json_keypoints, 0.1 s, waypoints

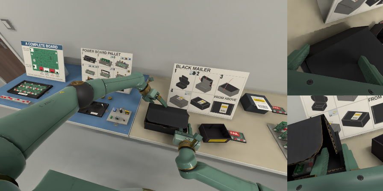R 460 -128 93, 98 -4 -22, -5 -100 -4, 30. L 569 30 99, 2 -63 -78, -49 -69 54, 108. Base. Camera 113 18 632, 68 16 -72, 23 -97 0
{"right": {"points": [343.0, -123.5, 118.8, 461.3, -103.2, 93.8, 458.8, -153.1, 91.6]}, "left": {"points": [567.0, 105.7, 192.5, 538.3, -13.4, 133.7, 600.6, 74.1, 64.7]}, "base": [0.0, 0.0, 0.000]}

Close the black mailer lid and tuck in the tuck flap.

{"right": {"points": [303.3, -124.2, 129.3, 421.5, -103.9, 104.3, 419.0, -153.8, 102.0]}, "left": {"points": [566.2, 105.0, 192.3, 538.4, -14.1, 133.0, 600.2, 74.1, 64.3]}, "base": [0.5, -0.4, 0.000]}
